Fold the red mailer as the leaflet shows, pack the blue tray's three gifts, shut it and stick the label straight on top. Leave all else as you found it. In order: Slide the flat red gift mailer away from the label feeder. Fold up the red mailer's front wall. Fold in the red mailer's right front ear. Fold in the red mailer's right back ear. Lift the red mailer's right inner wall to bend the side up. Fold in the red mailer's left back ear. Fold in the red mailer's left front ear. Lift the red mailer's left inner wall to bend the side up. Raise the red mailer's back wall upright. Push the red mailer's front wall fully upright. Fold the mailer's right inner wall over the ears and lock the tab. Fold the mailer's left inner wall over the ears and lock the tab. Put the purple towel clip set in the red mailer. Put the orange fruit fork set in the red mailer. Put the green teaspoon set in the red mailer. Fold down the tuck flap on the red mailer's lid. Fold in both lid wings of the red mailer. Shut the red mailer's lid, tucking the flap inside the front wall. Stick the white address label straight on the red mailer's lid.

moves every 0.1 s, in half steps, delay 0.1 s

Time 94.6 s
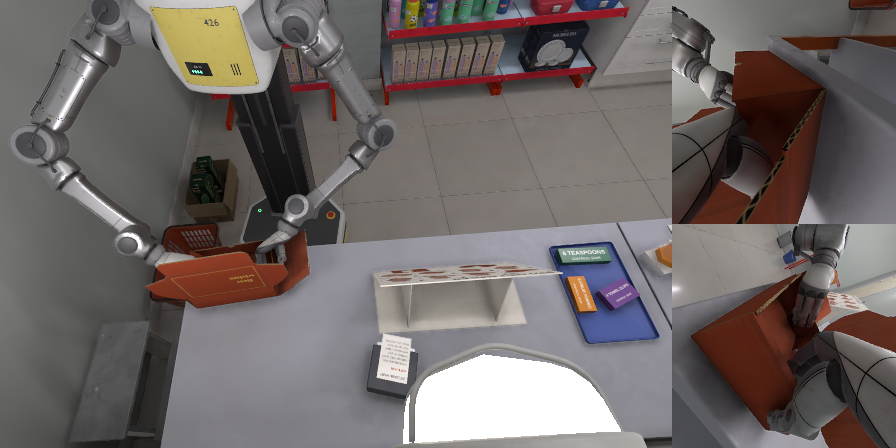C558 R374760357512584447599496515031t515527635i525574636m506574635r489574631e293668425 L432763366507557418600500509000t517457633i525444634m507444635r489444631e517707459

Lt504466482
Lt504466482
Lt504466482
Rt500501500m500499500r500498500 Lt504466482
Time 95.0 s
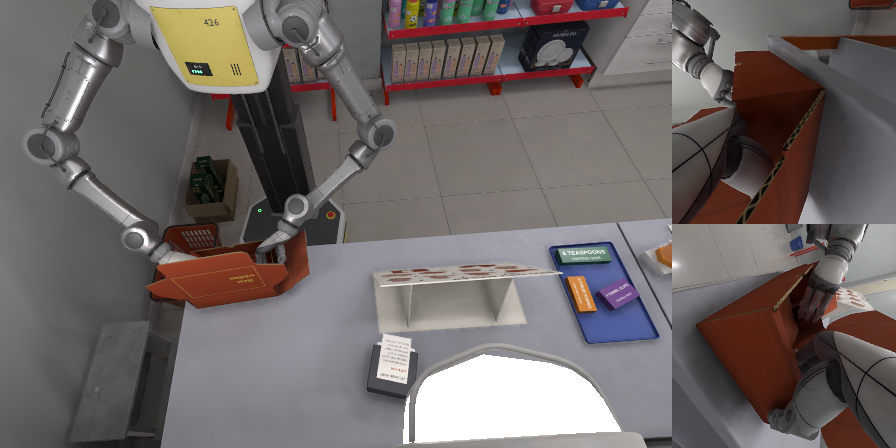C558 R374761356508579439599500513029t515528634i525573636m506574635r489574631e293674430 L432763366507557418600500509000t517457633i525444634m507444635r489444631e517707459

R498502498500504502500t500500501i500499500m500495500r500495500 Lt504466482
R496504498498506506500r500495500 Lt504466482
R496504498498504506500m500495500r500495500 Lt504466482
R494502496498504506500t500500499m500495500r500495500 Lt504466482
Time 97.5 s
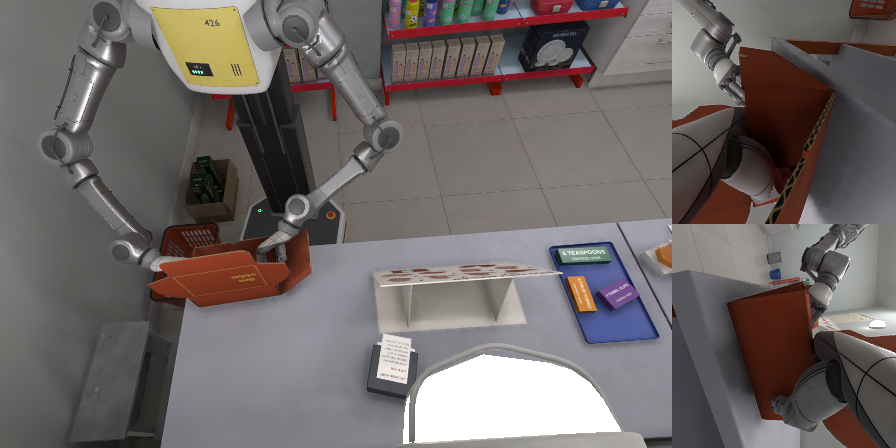C558 R372762355534569436594482530003t518543632i524563634m505563635r488563632e293682437 L433762366506562422600500508000t518456633i523442635m507443635r489445631e521703453

R490522505489498513500t500499500 Lt503467482
R488524505489498515500 Lt503467482
R486526503491498515500 Lt503467482
R484530503489498517500t499495502i501501500m501499499r500498499 Lt503467482
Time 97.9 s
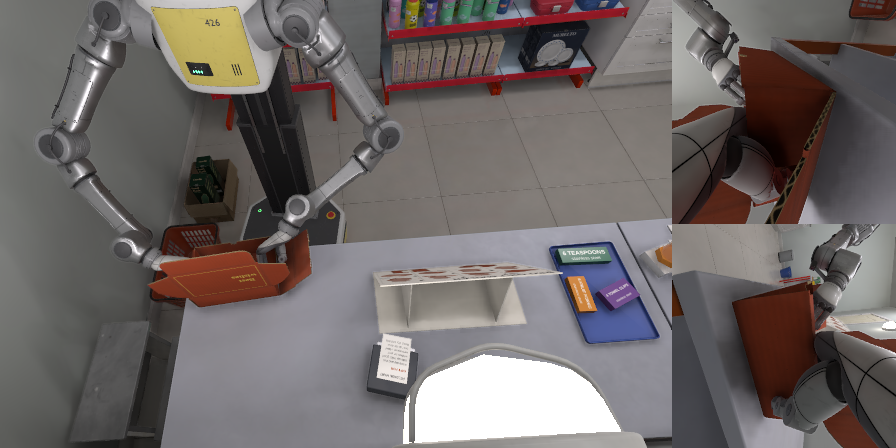C558 R372763356528570435595490531007t517542631i524566635m505565636r488565632e293680436 L433763366506562422600500508000t518456633i523442635m507443635r489444631e521703453

R484530503489500517500t499499501i500498500m501497499r500497499 Lt503467482
R482532503487500517500t500504499i500494498m501495498 Lt503467482
R482532503487500513500t500509498i499492498 Lt503467482r500504498
R484532501t500506498 Lt503467482m499510494
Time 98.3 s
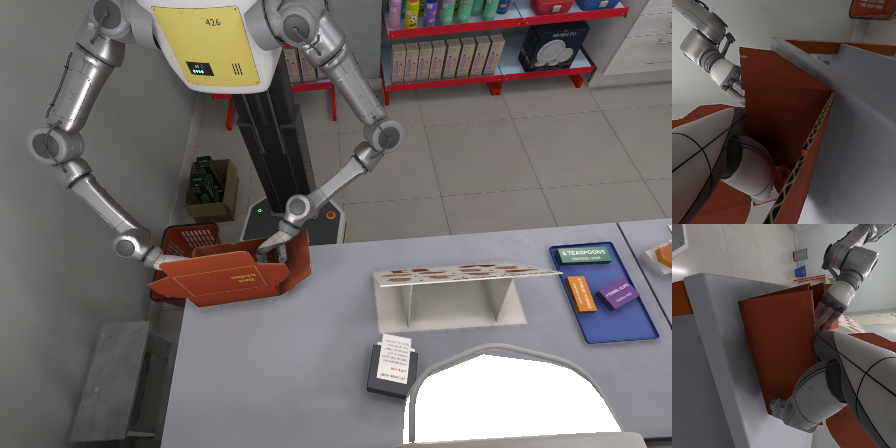C558 R371763356522573435595500531011t517541633i524569636m506567636r488565632e292676433 L433763366506562421600500508000t518456633i523442635m507443635r489444631e521703453

Rt499502499i500492498 Lt503467482
Rt498489503i501496500m500499499r501502500 Lt503467482
Rt497487504i501495500 Lt503467482
R484532503486502503500t498487503i500497500m500502500r501505499 Lt502475488i498516493m499508496r500503499
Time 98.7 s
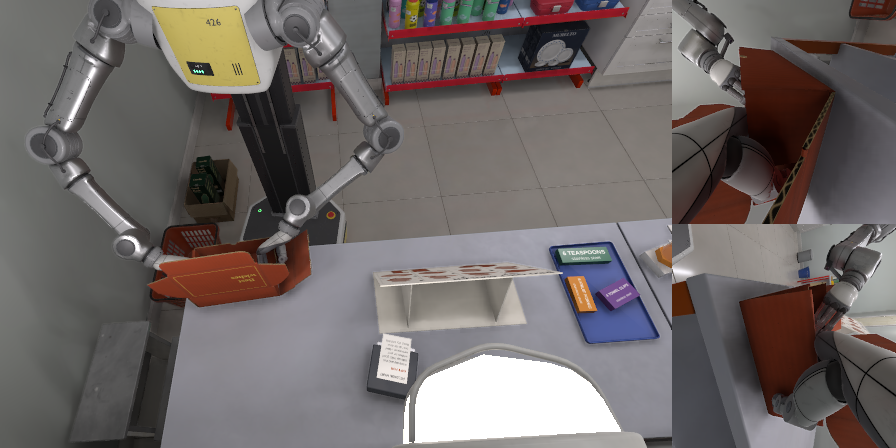C558 R371763356521573435595501532008t518544632i525569636m506567636r488565632e292675431 L433763366506562421600500508000t518456633i523442635m507443635r489444631e521703453

R488528503486502497500i500498499m500502500r500506499 L496498500500498500500t500491497i500506498m500503499r500501500
R494522502483502489500m500502499r500504500 L496496500502496500500t500501500i500499500m500499500r500499500
R496518502483502483500i500497498 L496496500502496500500
R500514504481502483500r500499500 L496496500502496500500i500499500m500499500r500499500
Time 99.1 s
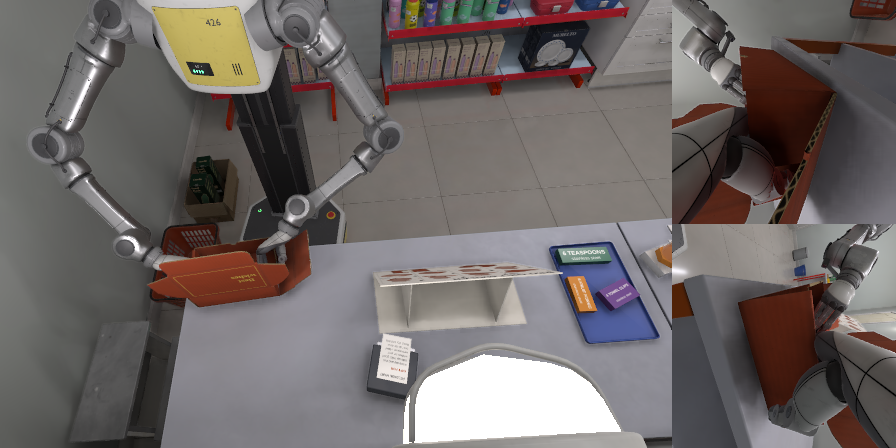C558 R371764356522573435595497530022t515531635i525570636m506570635r489571631e292677434 L433762366507562422600500509000t517457633i524442635m507442635r489443631e521703453

R502510506481500483500 L498496500504496500500t500500499i500499500m500499500r500499500
R504508506483500483500 L498494500504496500500t500502500i500497500m500497500r500497500
R504508506485500487500 L498482500512498501500t499506500i500492500m500492500r500491500
Ri500500501 L498470500522498502500t498512500i501489500m500489500r500491500
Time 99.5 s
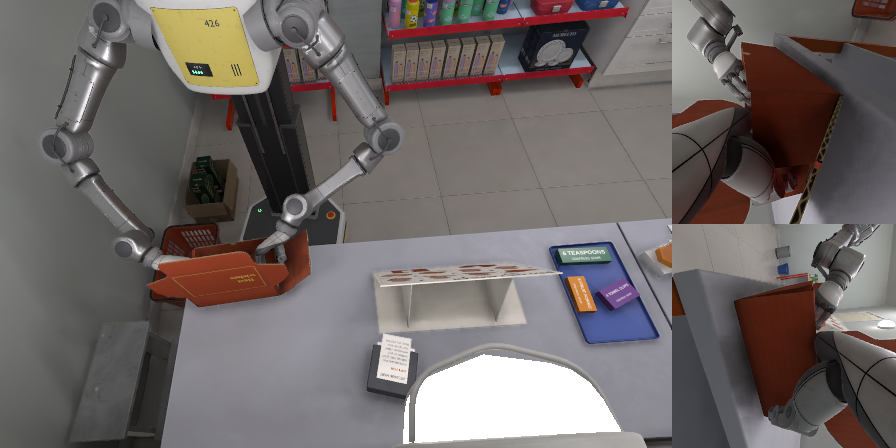C558 R372763355530567432595486528022t515531635i525568635m506570635r489570631e293683440 L433762366509564424599500512003t517459633i523440635m507441635r489442631e522702451

Ri500501501 L500466496528500504500t498512500i501488500m500488500r500490500
L502464498530500504500i501493500r500491500
L504450502531504508500t499503501
Ri500501500 L509436507533506514500m499499500
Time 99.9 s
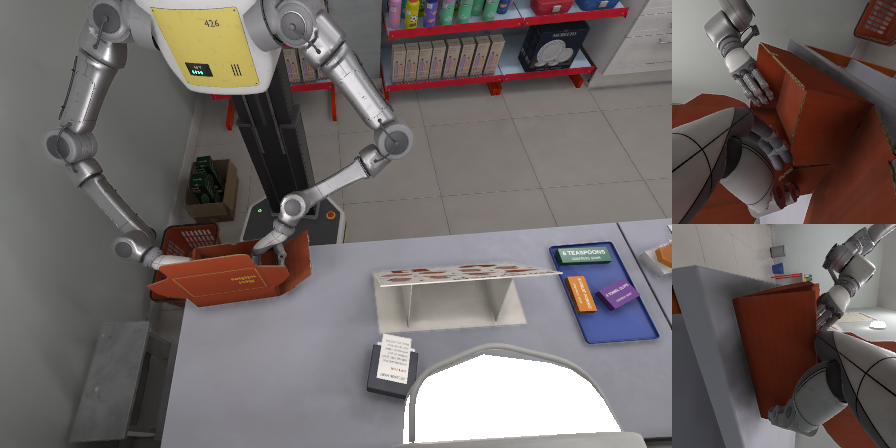C558 R372762355532566431595484529022t515531635i525569635m506570635r489570631e294685441 L433756366508577437599500513028t515471633i524427635m507428635r489430631e528691436

L517430511533504520500
L529434512532500524500
L541444513526496528500
L553452514520490531500
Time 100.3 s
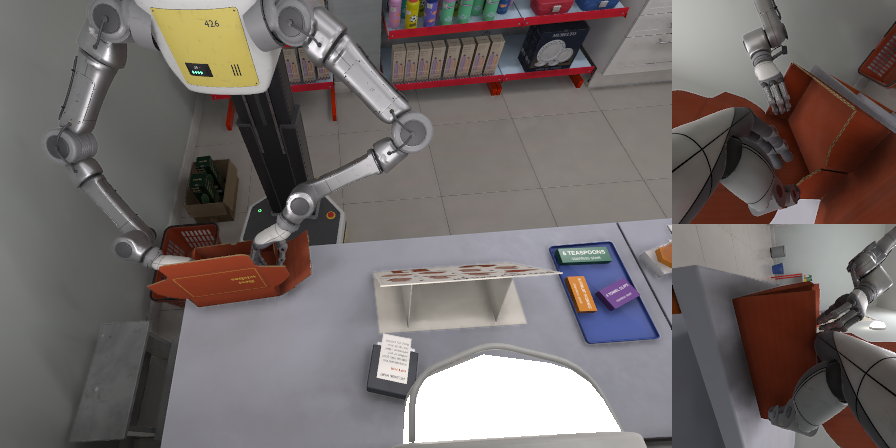C558 R372762355532565431594484529023t515531635i525570636m506570635r489570631e294685441 L436743368496590456599510511029t515472634i525427635m506427635r489426631e538673426

L559458516518486533500
L563464518516486533500
L568470519514484533500
L574480521512484531500
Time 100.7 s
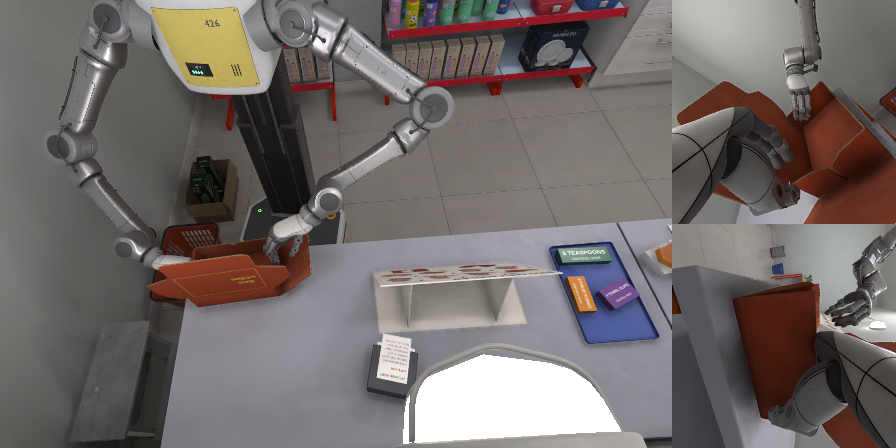C558 R372762355532565431594484529023t515531635i525570636m506570635r489570631e294685441 L447734372478592468593530522029t515472634i525427635m506426635r489426631e550663436

L584496524508480531500
L590508528504478532500
L594520531502476530500
L590526530500478530500
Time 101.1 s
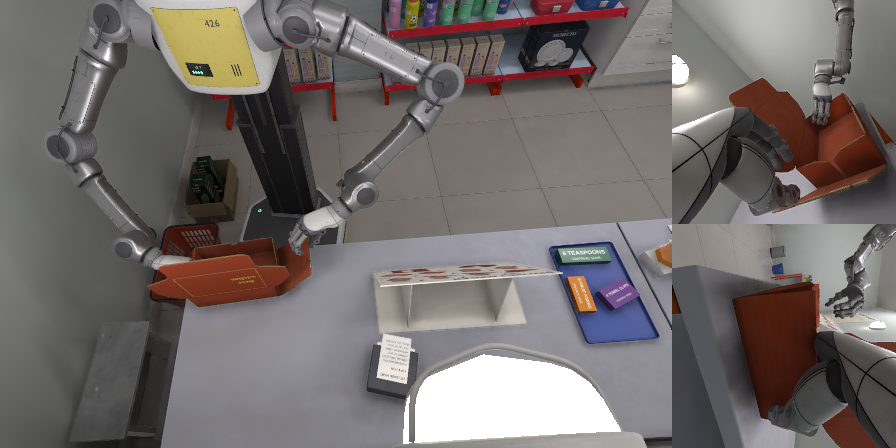C558 R372762355532565431594484529023t515531635i525570636m506570635r489570631e294685441 L463732377461587470580548537029t515472634i525427635m506426635r489426631e557662456

L566544523498482526500
L539562515493488521500
L519588511489490519500
L509596507487492519500
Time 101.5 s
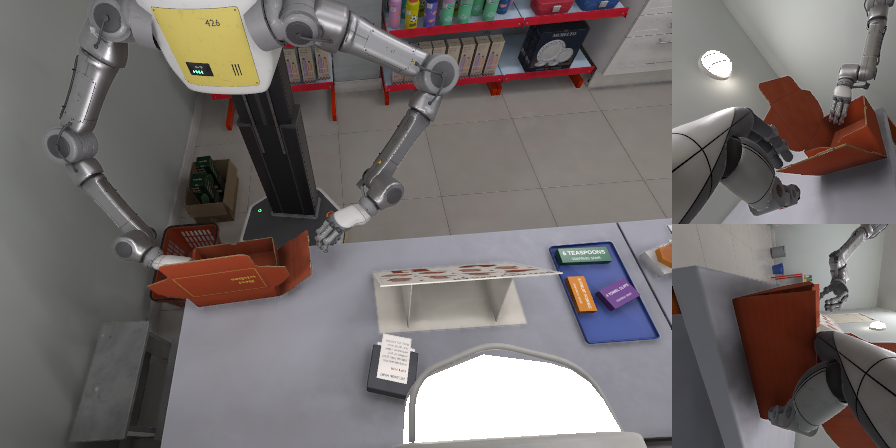C558 R372762356532565431594485529023t515531635i525570636m506570635r489570631e294685441 L477740381449578464564562545029t515472634i525427635m506426635r489426631e556669470

L500566506491496511500
L498524504
L498502502
L498498502500500500500
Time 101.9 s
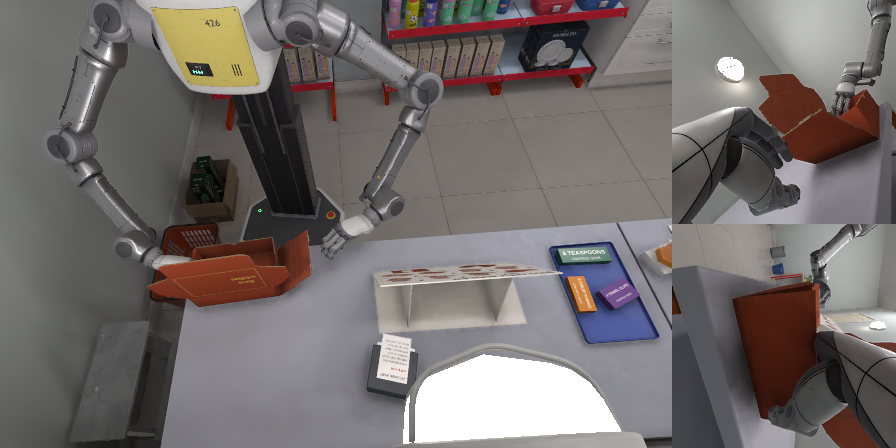C558 R372762356532565431594485529023t515531635i525570636m506570635r489570631e294685441 L478753382444571457556571543029t515472634i525427635m506427635r489426631e548680472

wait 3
Ri499499499
hold
L498498500
hold
hold
Ri501501501
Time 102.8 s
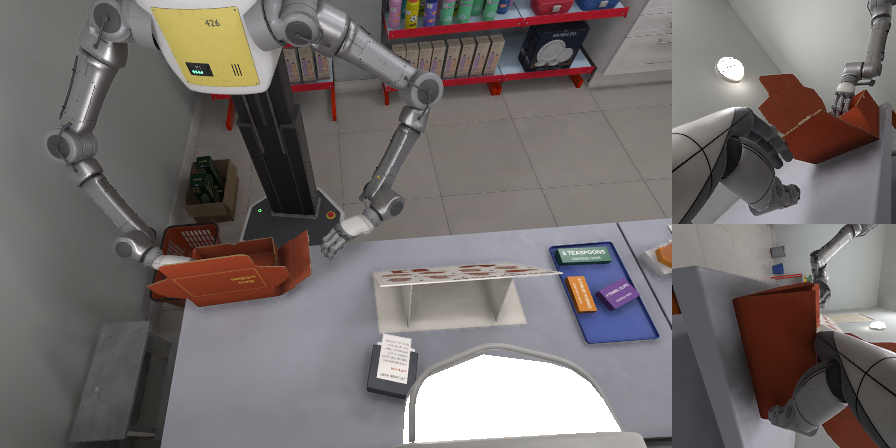C558 R372762356532565431594484529022t515531635i524569635m506570635r489570631e294685441 L478753382444571457556571543029t515472634i525427635m506427635r489426631e548680472

hold
L482498495
L451496485
L428486479502508496500
L426468479503518492500
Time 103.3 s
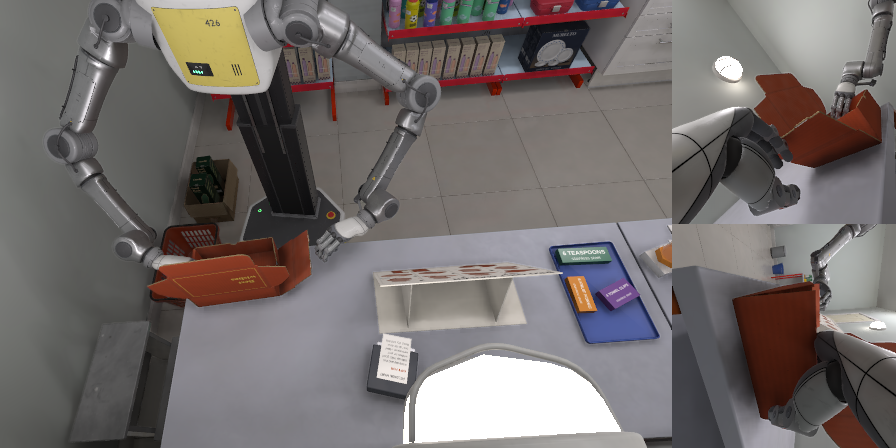C558 R372762356532565431594485529023t515531635i525570636m506570635r489570631e294685441 L472753380443571458557571542029t515472634i525427635m506427635r489426631e547682471

L437456482507524487500
L447452488511528483500
L453456491510528477500
L459462493510524475500
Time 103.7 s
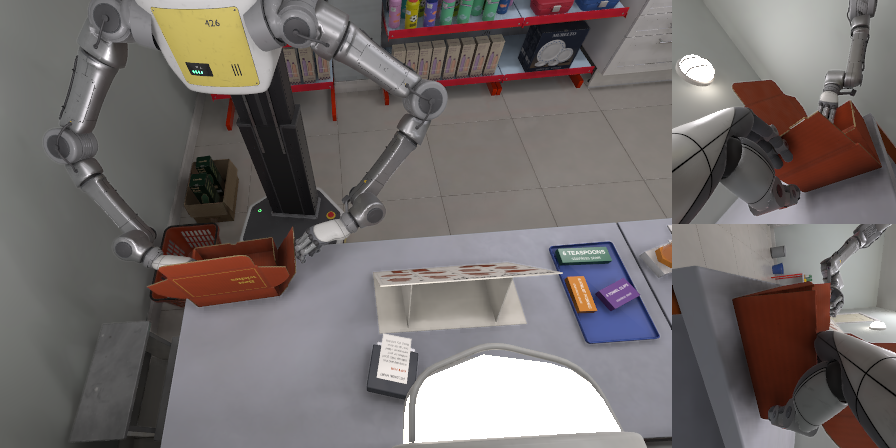C558 R372762356532565431595485529023t515531635i525570636m506570635r489570631e294685441 L459745377445579472570562535029t515472634i525427635m506427635r489426631e549677457

L462468495512522473500
L462470497512522473500
L462472495510522471500
L460476497510520469500m501499500
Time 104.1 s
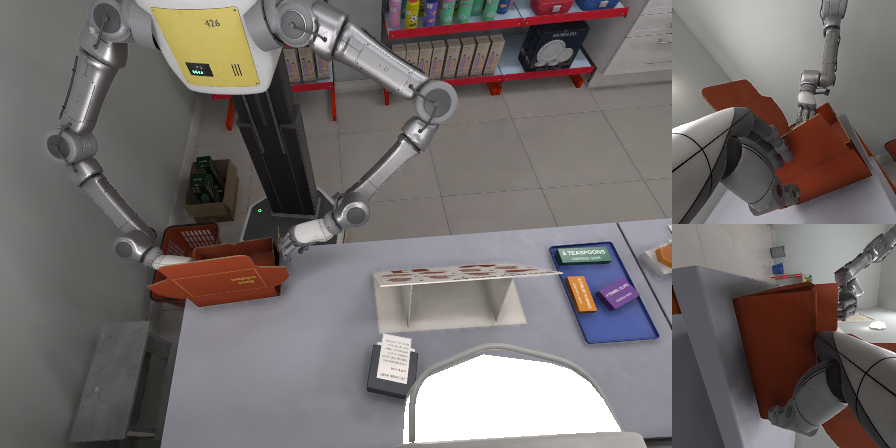C558 R372762356532565431594484529023t515531635i525570636m506570635r489570631e294685441 L451739376458590486586544527029t515472634i525427635m506427635r489426631e551662438

Ri500499500 L460478497508520469500
L460480499508520469500
L456488497506516472500
L452500495504512476500m500499501
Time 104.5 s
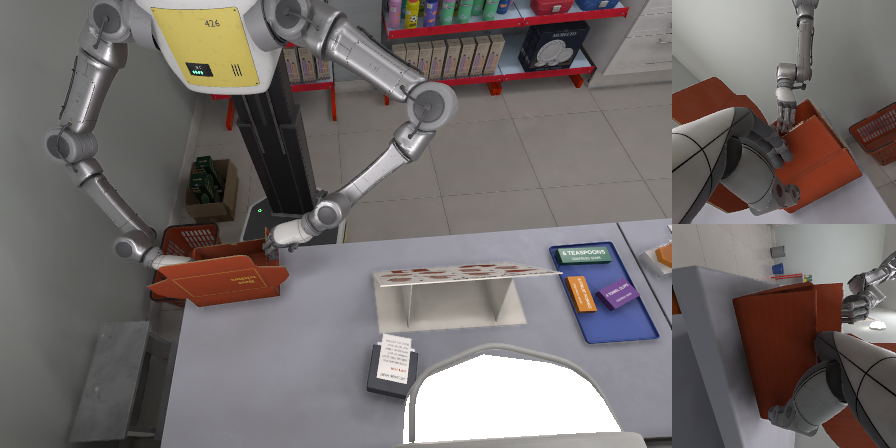C558 R372762356532565431594484529023t515531635i525569636m506570635r489570631e293685441 L444736375477597495596523516029t515472634i525427635m507427635r489426631e544645414

L452516495503510486500
L458528495502506496500
L468540496500502506500
L478550498499500510500
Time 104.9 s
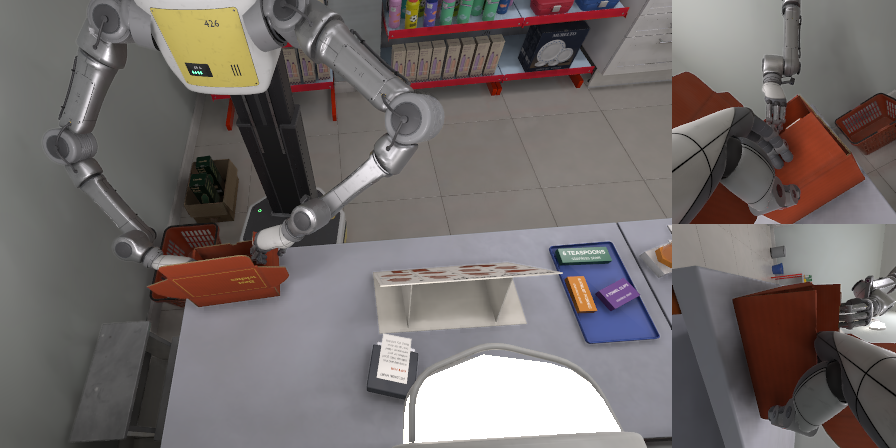C558 R372762356532565431594484529022t515531635i525569636m506570635r489570631e293685441 L435740374485599498598516511029t515472634i525427635m507427636r489426631e532640400

L488544499499498508500m499498500
Ri499501500 L494524500
L498508500500500502500i500499501
hold
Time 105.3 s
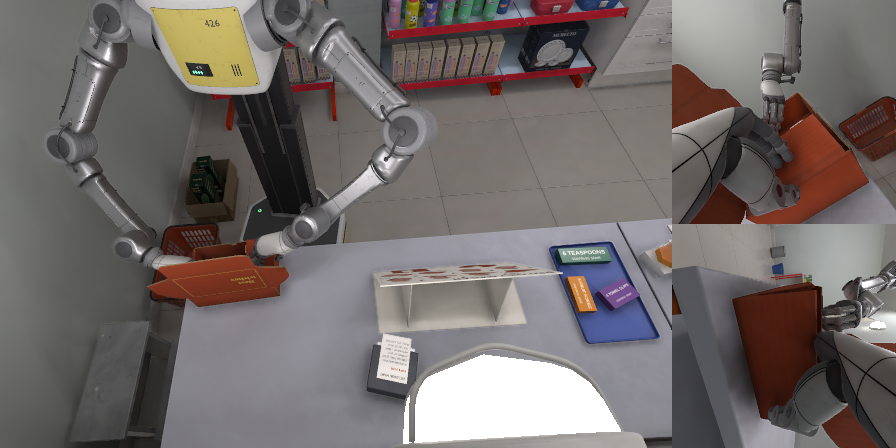C558 R372762356532565431594484529023t515531635i524570636m506570635r489570631e293685441 L432747374480598497597520511030t515472634i525427635m506426635r489426631e531651403

hold
Lm501500500
Ri501500499 Li501499500m501501500
L500512496494500496500
L497528486483500491500m500501500
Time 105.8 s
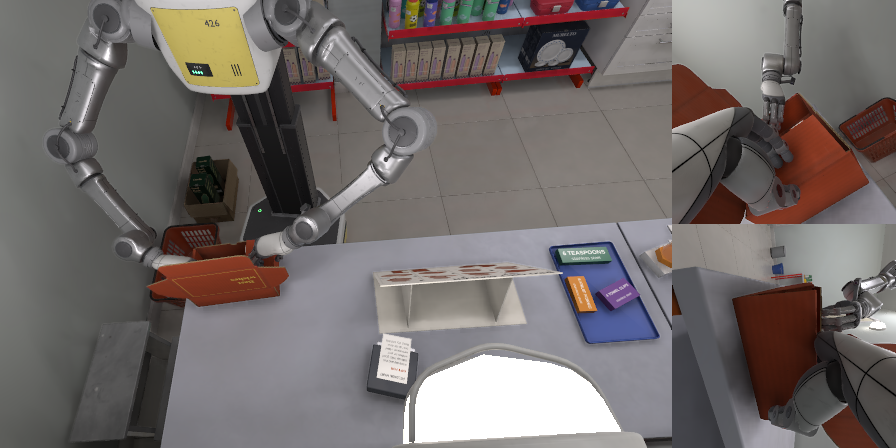C558 R372762356532565431594484529023t515531635i524570635m506570635r489570631e293685442 L432747374479598498597521511030t515472634i525427635m507425635r489426631e531651403

L497538482475500488500
Ri500499501 L499538482471498488500
L501534484469498490500i499500500
L503530488467498492500
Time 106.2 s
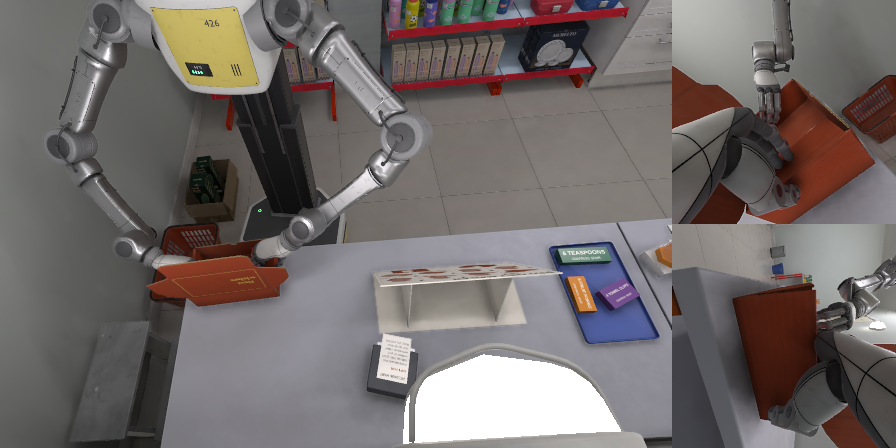C558 R372762356532565431594484529023t515531635i525570635m506570635r489570631e293685442 L432753370486598483598516508030t515472634i526425636m507426635r489426631e530659405

L503526490465498490500i499502500
L503522490465496488500
L503520488467496488500
L503520488467494486500i499502500
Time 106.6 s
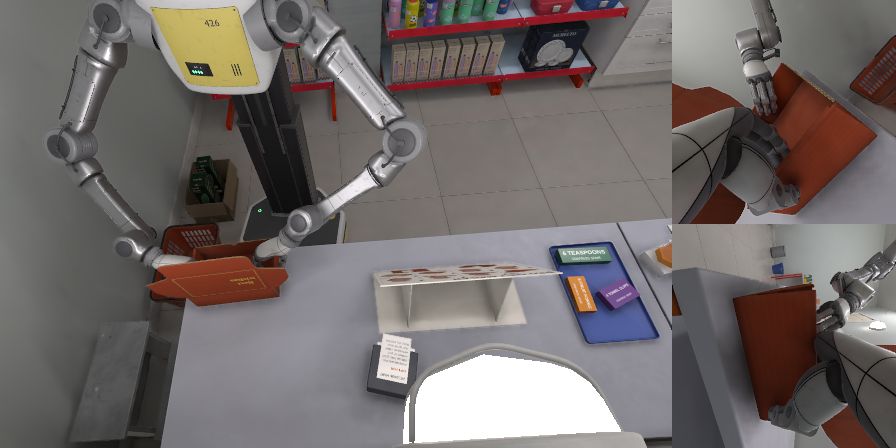C558 R372762356532565431595485529023t515531635i525569636m506570635r489570631e294685442 L432757367492592461599512506030t515472634i525425636m507426635r489426631e531671415

L503520488469492482500i499503500
L501518490471490482500
L501512492477492486500i500503500
L504506496
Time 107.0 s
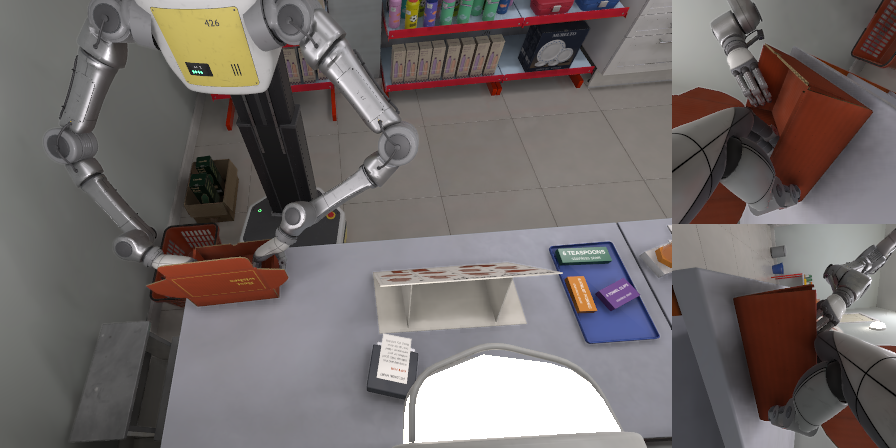C558 R372762356532565431595484529023t515531635i525569636m506570635r489570631e294685442 L432761364503582443600503509030t515472634i524426636m507426635r489426631e528681421

hold
hold
Ri500501500
Ri500501499 Lt500499500i500503500
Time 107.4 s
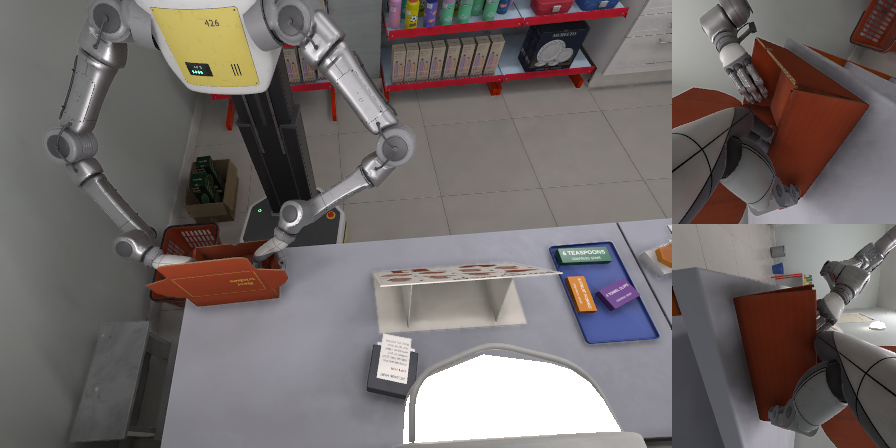C558 R373762356532565431595484529023t515531635i525569636m506570635r489570631e294685442 L432761363506579439599500511029t515472634i525427636m507426635r489426631e527683423

L504500498500498498500t501496500i500502500m500504500r500504500
L506500498500496496500t501495500m500505500r500505500
L506500498500494494500t501495500m500505500
L506502500500494494500t501496500i500501499m500505500r500505500
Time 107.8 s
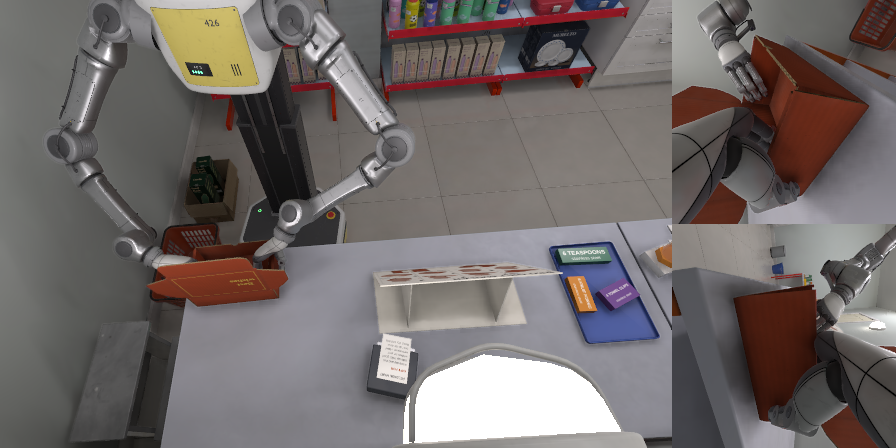C558 R373762356532565431595484529023t515531635i525570635m506570635r489570631e294685442 L433761363509579439599499512024t515468634i525427636m507430636r489430631e527683422

L506500500500500498500t501496500m500500499r500505500
Ri500499501 L508500499498506506500t500499499i500503499m500502499
L510500499499510512500t501485495i499512497m500506497
L510500501499510514500t503472488i498520494m499512496r500505498
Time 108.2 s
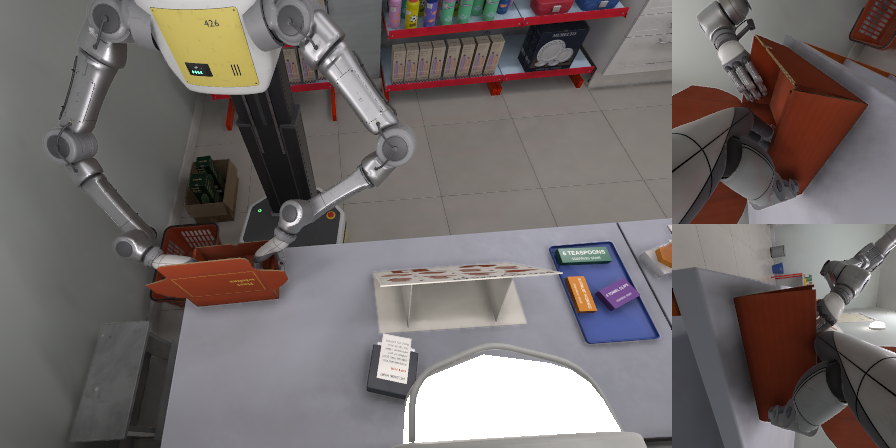C558 R373762356532565431595484529023t515531635i525570635m506570635r489570631e294685442 L433761363507578438599500511021t516466634i525427635m507429636r489434632e527683423

L508500501499510514500t504465484i497524492m499514495r500506498
L508500501497512514500t504466484r500506498
L508498499497512514500t503467485
L506498502499510514500t503469485r500506498
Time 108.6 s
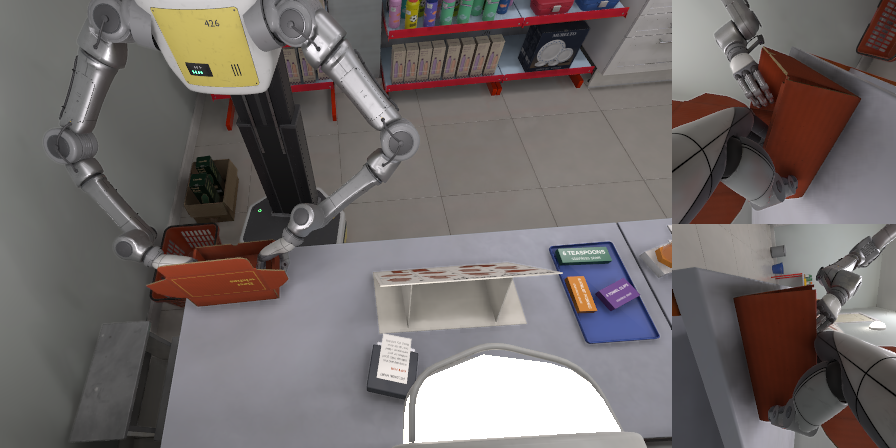C558 R373762356532565431595484529023t515531635i525569636m506570635r489570631e293685442 L435761363494578437599510503011t517460632i524432635m506433635r489435631e530686430

L502500504495508512500t502471486i499516494r500507498
L498500506489506509500t502472486i499514495m500509496r500508497
L498502506484506505500t502472487
L498502506484506503500t501472487
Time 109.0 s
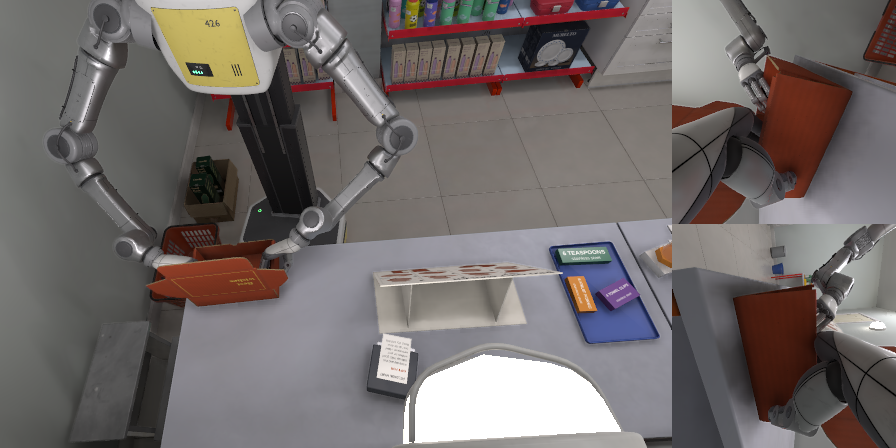C558 R373762356532565431594485529023t515531635i525569636m506570635r489570631e293685442 L435761363485574434598517496004t518457632i525438634m507437634r489436631e529693441

L496506506484504503500t501472486
L496512506484502505500t501473487r500509496
L498512506488502503500t501473487
Ri500501500 L498512506t500473487
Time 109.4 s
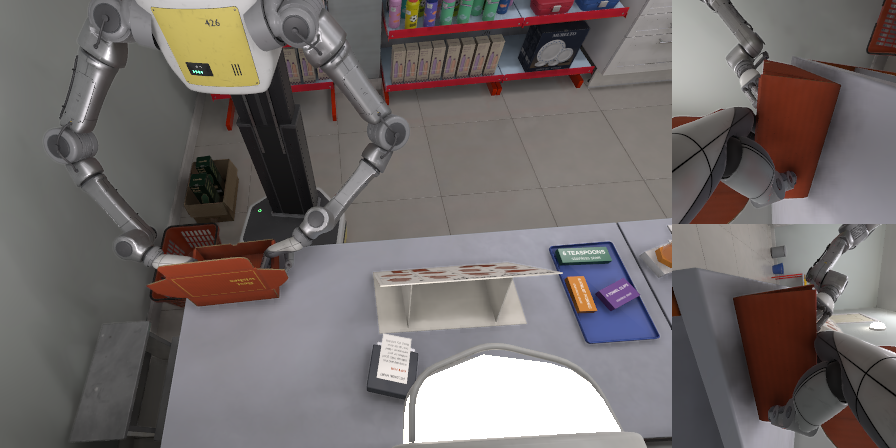C558 R373762356532565431594485529023t515531635i525569636m506570635r489570631e294685442 L435762363481567428598519492004t518457632i524437634m507436634r489436631e525700453

Lt503471485i498516493r500506498
R498512502 Lt503471485
Lt503471485
Lt503471485
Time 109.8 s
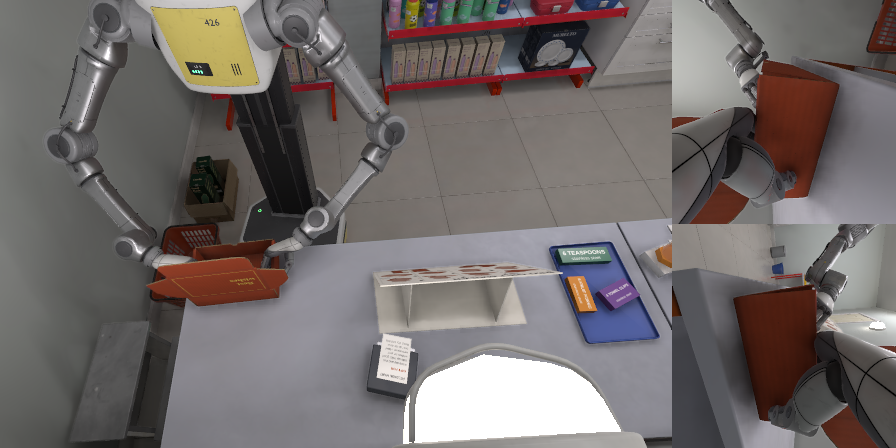C558 R372762356532565431595485529023t515531635i525570636m506570635r489570631e294685442 L435762363482566428598518492003t518456631i525437634m507436635r489435632e524701454

Ri500499499 Lt502475488i498514494m499508496r500506498
L496512506498502496500t501489496i499506498m500503499r500502499
L498516506497502490500t500501500i500499500m501500500r500499500
L500518506499502484500m501500500
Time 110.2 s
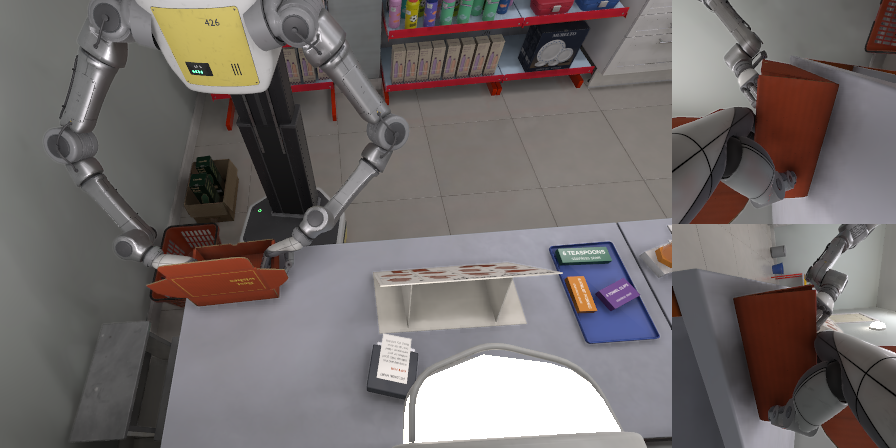C558 R372762356532565431595485529023t515531635i525569635m506570635r489570631e294685442 L435762363483567428598516492004t518457631i525436634m507436635r489435632e525701453

L504520506501502484500
L506518504499500482500i500502500m499501500
Ri500500501 L508520505497500482500t499505502i500498501r500502499e509472453
L508522503497500480500t499501501i499501500m499503499r500505499e505472452
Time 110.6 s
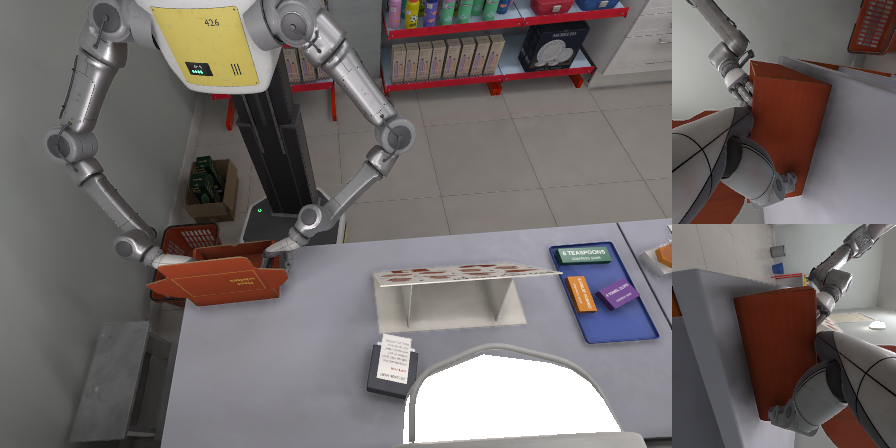C558 R372762356531565431595485529023t515531635i525569635m506570635r489570631e294685442 L436763364490570429599506492008t517458632i525433635m507434636r489434632e529694442

L512526503497500480500t500496499i499505498m500504498r500503499e499476456
L512528503495498484500t499504502i500503500m500501500r500499499e494492478
Lt499506502i500504500m500501499
Li500505500
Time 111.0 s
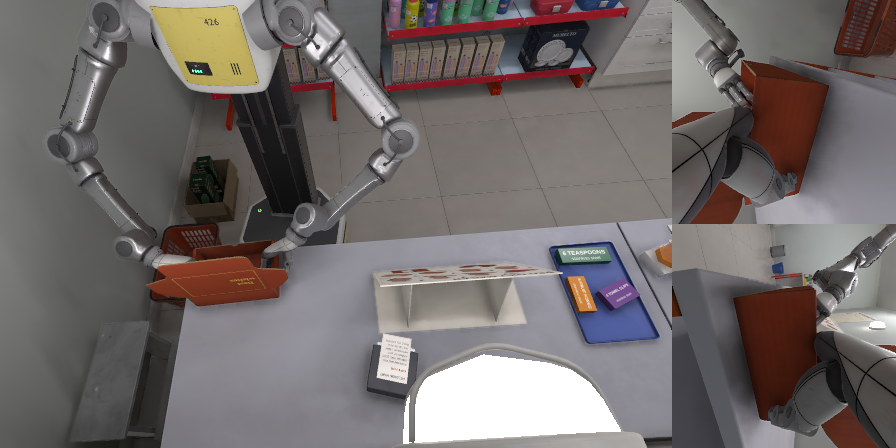C558 R372762356531565431595485528023t515531635i525570636m506570635r489570631e294685442 L436764364495573432600499491012t517460633i525431636m506433636r488434631e531684429

Li500507499m500503499
Rt500502500i500499500m500500501 Lt500499500i500506499m500502499r500499500
R500508502492502503500t501506500m500497501r500496500 L506520502486496497500t501495500i500504499
R502506502492504505500m500496501 L502512500484494503500m500501500
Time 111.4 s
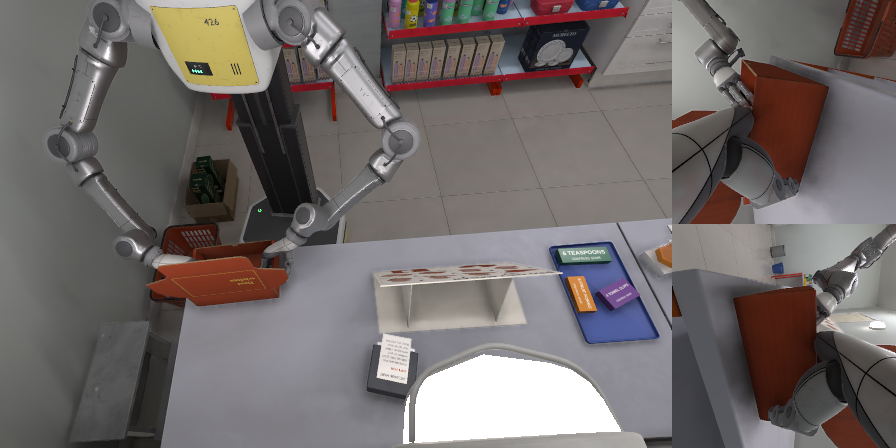C558 R372762356531565431595485528022t515532635i525569636m506570635r489570631e294685441 L436764364495573432600499492017t516464634i525430637m506432636r488432631e531684429

R504502502494506504500t501506500m500494500r500496500 L500506498484492505500t501495500m500501500
R506498502494506504500t501505500m500494500r500496500 L496498498484492507500t501496500
R508496503496506504500t501505500m500494500r500496500 L492492497485490509500t501496500
R510494503496506504500t500500499m500494500r500496500 L490486497487490509500t501496500
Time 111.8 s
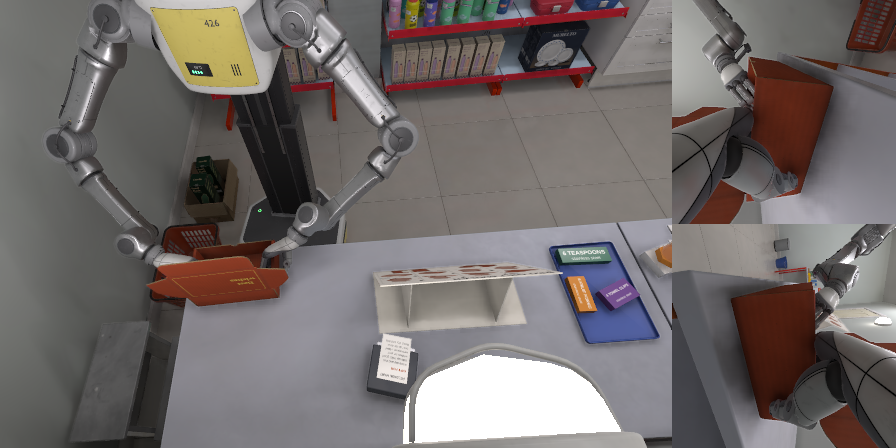C558 R373762356527566430596488525012t516538635i525569636m506563636r489565631e293685442 L436763364492570429600507496009t517458634i525432636m506432636r488432631e530691438

R508480503m500494499r500495500 L494474500490492507500t500498499i500503499m500502499
R506466504498502502500t500501499m500493499 L498462502t501491497i500505499m500503499
R526470498t502512498i500496499m500499499r500497500 L522470496496500500500t502484493i499508497m500505498r500502500
R554488492500502500500t502521494i499491497m500498498 L551486488t502479491i499510496m500505498r500502499
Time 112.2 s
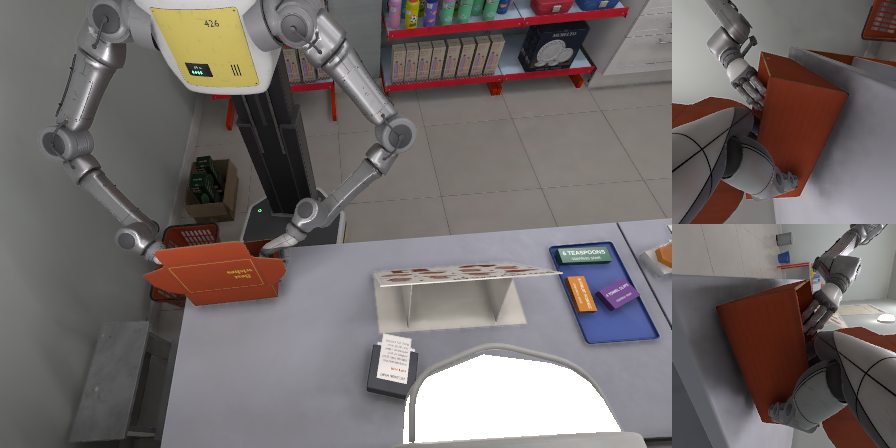C558 R374757356523566429597490523013t516534635i525569636m506557636r489559631e291683443 L435757363493567426599510500007t517459635i525436635m506434635r488432631e529694445

R573498489t503527491i499489496m500497497 L571498485498502500500t502481492
R579498488500502500500t503524492m500494497r500497499 L573498485t502481493r500502500
R579498488t502521493r500496498 L571498485t502481493r500501500
R575500489500502498500t502521492m499493496 L567498485500502500500t502481493
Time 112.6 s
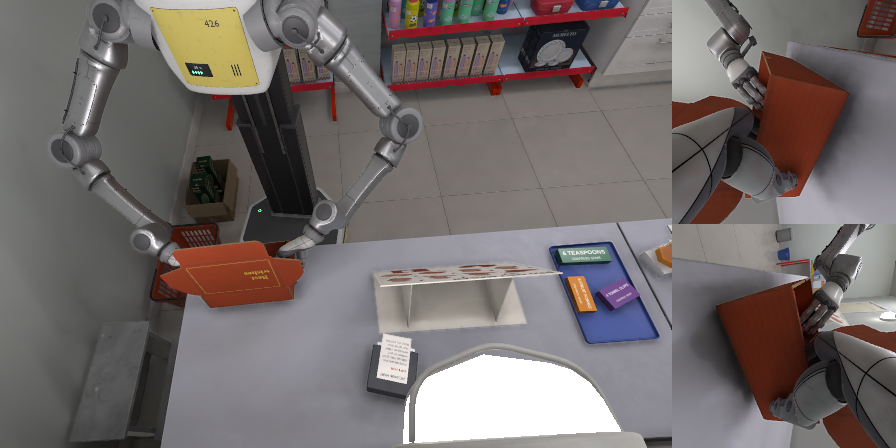C558 R388757353522566429597490521005t517538635i524560633m507559635r489559631e297686438 L450757360492566425599510499005t517458634i525438634m506436634r488434631e534693452

R552508494t502521492i499497499 L543506489t502480493r500502500
R526516500t502521492 L516518497t502480493
R506522504t502521492 L498524502t502480493
R502524504t502521492 L494524502t502480492r500503499
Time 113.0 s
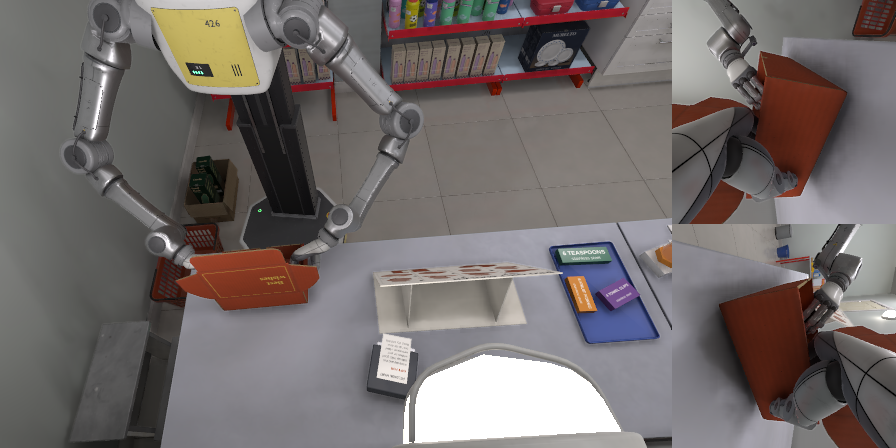C558 R396760351522566428597490521005t516538635i524560633m506559635r489559631e305690436 L458759358491566426599510498005t517458634i525438634m506436634r488434631e534694457

R502518504t501521492m500493497 L494516502t502481492
Rt501521493 Lt502481492
Rt501521493 Lt502481492
Rt501521493r500495498 Lt502481493i498508498
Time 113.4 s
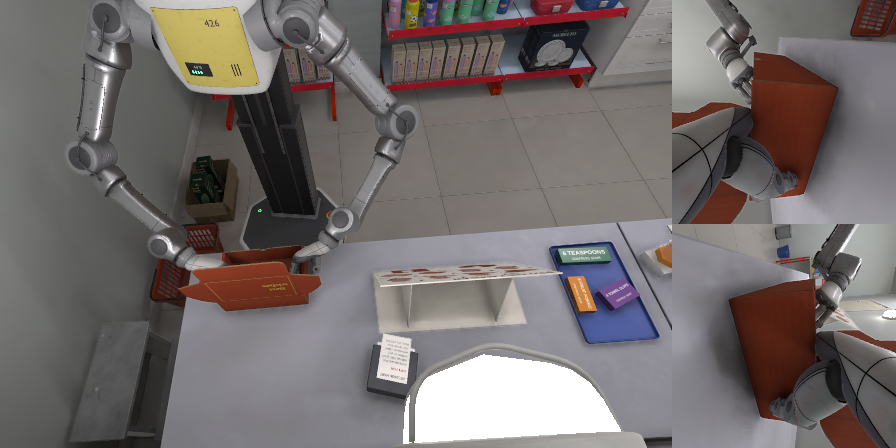C558 R396762351522566429597490521005t517539634i524560633m507559635r489560631e307691436 L458762358492567426599510498005t517458634i525438634m506436634r488435631e531696458

Rt501518494m499494497r500496498 Lt501484494i499507498
R502500502t500507498i500499500m500497499r500498499 L494494500t500493498i500503499m500501500r500501500
R502496502t500499500i500501500m501500500r500501500 L494492498t500500499i501500500m500499500r500499500
R500494502500500500500m500501500 L496492498t500501500i500499500
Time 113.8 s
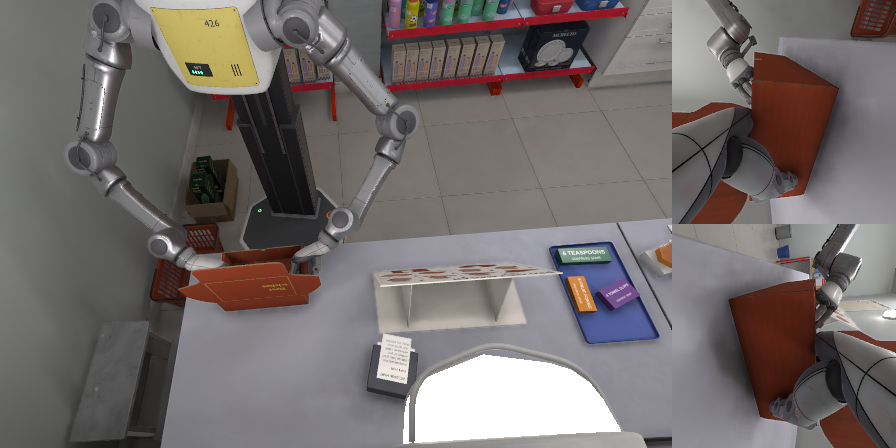C558 R396762351522567429597490521006t516538635i524561633m507559635r489560631e307691436 L458762358492567426599510498006t517459634i525438634m506436635r488435631e532696458

R500492502i500501500 L496492500i500499500m500499500r500499500
R500492502t500501499i500501500m500502499r500502500 L498490502500500500500i500498500m500498500r500498500
R500492502t500499499i500503500m500503500r500503500 L498490502t500500499i500497500m500497500r500497500
R500492502502500500500t499495499i500508501m500507500r500508500 L498492502t499505499i500493500m500494500r500494500
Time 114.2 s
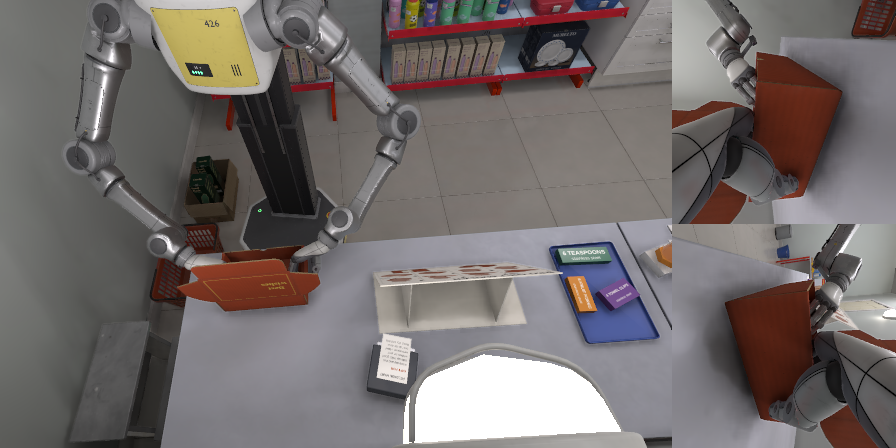C558 R396761351522567429597490521010t516535635i524562633m507561635r489561631e306690436 L458761357491567426599510498010t516462635i525436635m506434635r488433631e532695457

R500490502t499491499i501513502m500512500r500510500 L498490502502500500500t498512499i500489501m500491501r500491500
R499462510512500503500t498488499i501516502m500513500r500510500 L495460510512500499500t497516500i500487501m500488501r500489500
R498424522526502504500t499491500i501514501m500511500r500511500 L491422521526498500500t498512500i500490500m500490500
R492414533534508502500i500508500r500508500 L500414532534494504500t499506500m500495500
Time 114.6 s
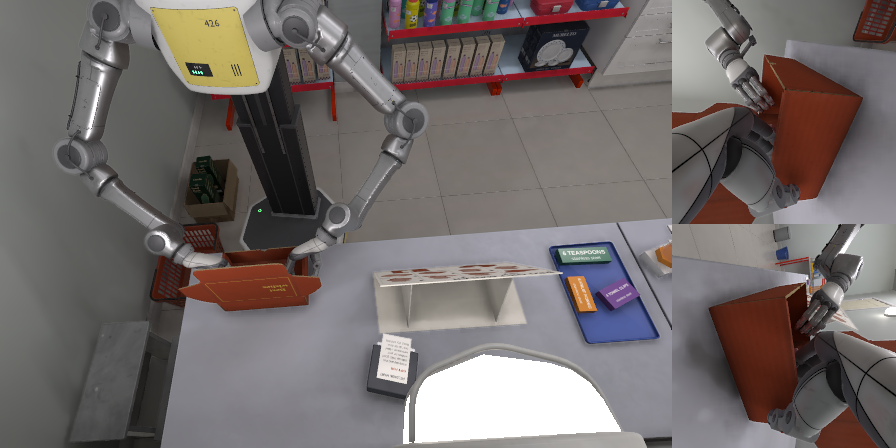C558 R396755353521571433598490520034t514525634i525577635m507574635r489572631e304686432 L457755359492571430599510499035t514474634i525423635m506423635r488422631e537690452

R487430541536510497500i500502500m500503500 L509430541535490510500t500501500i500499500m500499500r500499500
R483446547533512490500 L508448550531486516500i500501500m500502500
R481458549531514484500t500501500i500498500 L508460552528484522500r500501500
R479470550529516482500i500498500 L508468554526484524500m500501500
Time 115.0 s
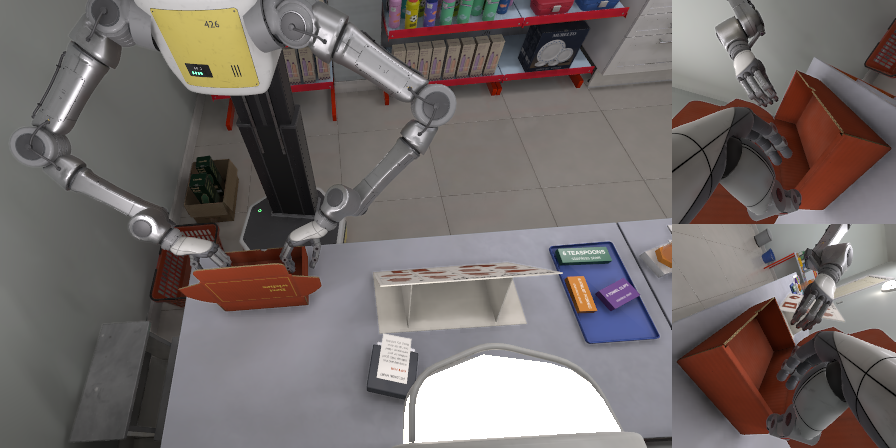C558 R394742362520585451598482509042t514522634i525582635m507578635r489579631e294666423 L458742368490585448598518510040t514477634i525421635m506421635r488420631e550664438

R479472548529516482500i500497500 L508472550524484522500
R481474545529516482500 L507474548524484522500
R481474543529516482500 L507474546524484522500
R486482531519512487500 L506482534515490517500
